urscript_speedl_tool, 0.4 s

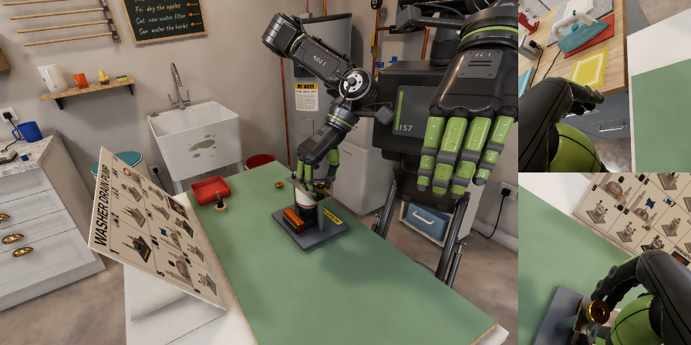R 96 340 510, 1 100 -1, -95 1 -33, 18, tips 16 28 124, 25 62 126, 6 61 125, -9 40 60, -21 40 54. L 220 192 316, 0 100 0, 65 0 76, 96, tips 15 12 123, 21 -106 124, 4 -106 125, -13 -107 122, -28 -104 102. Base. Camera 496, -6 49 87, 99 12 0

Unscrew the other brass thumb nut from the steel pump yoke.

speedl(in_tool([-0.001, 0.001, -0.004, -0.02, 0.01, -1.96]), a=5) # right
rq_move(245) # right
set_thumb([0.000, 0.000, 0.000]) # right
set_index([-0.002, -0.003, -0.001]) # right
set_middle([0.000, 0.000, 0.000]) # right
set_ring([-0.002, 0.002, -0.006]) # right
set_little([-0.002, 0.002, -0.005]) # right
speedl(in_tool([0.003, -0.001, 0.000, 0.00, 0.00, 0.00]), a=5) # left
rq_move(0) # left
set_thumb([0.000, 0.000, 0.000]) # left
set_index([0.000, 0.000, 0.000]) # left
set_middle([0.000, 0.000, 0.000]) # left
set_ring([0.000, 0.000, 0.000]) # left
set_little([0.000, 0.000, 0.000]) # left
set_base([0.000, 0.000, 0.000])
